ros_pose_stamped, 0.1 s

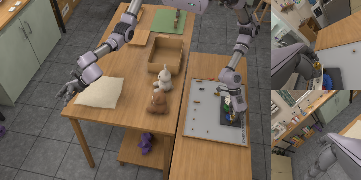R 774 -275 354, 87 -8 -49, -31 -86 -40, 96, tips 15 -12 123, 26 105 124, 5 106 125, -16 106 122, -40 102 103. L 229 435 92, 2 2 -100, -65 -76 -3, 30, tips 15 -24 124, 22 -69 126, 5 -69 126, -11 -40 66, -27 -38 59. Base. Camera 1211 526 1305, -53 -41 -74, -56 83 -6
right_pose: {position: {x: 0.7738, y: -0.2755, z: 0.3536}, orientation: {x: -0.828, y: 0.245, z: -0.495, w: 0.097}}
right_gripper: {position: 0.0960}
right_thumb: {thumb_x: 0.0150, thumb_y: -0.0121, thumb_z: 0.1231}
right_index: {index_x: 0.0259, index_y: 0.1054, index_z: 0.1244}
right_middle: {middle_x: 0.0050, middle_y: 0.1063, middle_z: 0.1253}
right_ring: {ring_x: -0.0161, ring_y: 0.1062, ring_z: 0.1217}
right_little: {little_x: -0.0397, little_y: 0.1020, little_z: 0.1032}
left_pose: {position: {x: 0.2286, y: 0.4350, z: 0.0921}, orientation: {x: -0.938, y: 0.346, z: -0.007, w: 0.015}}
left_gripper: {position: 0.0296}
left_thumb: {thumb_x: 0.0149, thumb_y: -0.0245, thumb_z: 0.1244}
left_index: {index_x: 0.0224, index_y: -0.0691, index_z: 0.1256}
left_middle: {middle_x: 0.0050, middle_y: -0.0691, middle_z: 0.1255}
left_ring: {ring_x: -0.0113, ring_y: -0.0400, ring_z: 0.0658}
left_little: {little_x: -0.0271, little_y: -0.0379, little_z: 0.0590}
base: {forward: 0.0000, left: 0.0000, turn_left: 0.000}

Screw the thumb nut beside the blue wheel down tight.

right_pose: {position: {x: 0.7743, y: -0.2755, z: 0.3540}, orientation: {x: -0.828, y: 0.245, z: -0.495, w: 0.097}}
right_thumb: {thumb_x: 0.0150, thumb_y: -0.0120, thumb_z: 0.1231}
left_pose: {position: {x: 0.2298, y: 0.4353, z: 0.0918}, orientation: {x: -0.994, y: 0.106, z: -0.003, w: 0.016}}
left_gripper: {position: 0.0295}
left_thumb: {thumb_x: 0.0150, thumb_y: -0.0242, thumb_z: 0.1244}
left_index: {index_x: 0.0221, index_y: -0.0691, index_z: 0.1255}
left_middle: {middle_x: 0.0050, middle_y: -0.0692, middle_z: 0.1255}
left_ring: {ring_x: -0.0113, ring_y: -0.0400, ring_z: 0.0659}
left_little: {little_x: -0.0275, little_y: -0.0383, little_z: 0.0583}
